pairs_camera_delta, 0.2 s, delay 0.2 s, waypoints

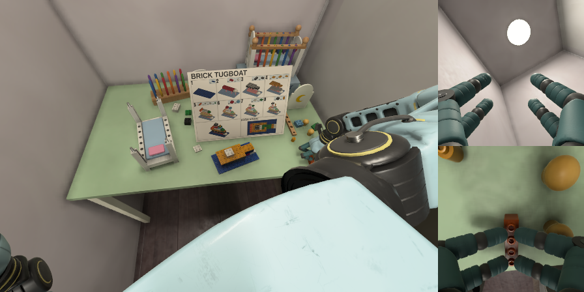R 399 49 733, 0 54 84, 100 3 -2, 6, tips 19 -11 109, 19 11 109, -19 11 109, -19 -11 109. L -315 83 146, 15 -74 -66, 81 -30 51, 46, tips 19 31 131, 19 -32 131, -19 -31 131, -19 31 131. Base. Head -34 57. Camera 657, 0 -54 -84

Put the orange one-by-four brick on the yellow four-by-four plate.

R: position x=+0 y=+0 z=+0 grip=-6 thumb thumb_x=+0 thumb_y=+5 thumb_z=-2 index index_x=+0 index_y=-7 index_z=-3 middle middle_x=+0 middle_y=-6 middle_z=-2 ring ring_x=+0 ring_y=+6 ring_z=-2 | L: position x=+0 y=+1 z=+0 grip=+1 thumb thumb_x=+0 thumb_y=+1 thumb_z=-1 index index_x=+0 index_y=+0 index_z=+0 middle middle_x=+0 middle_y=+0 middle_z=+0 ring ring_x=+0 ring_y=+0 ring_z=+0 | base forward=+0 left=+0 turn_left=+0.0
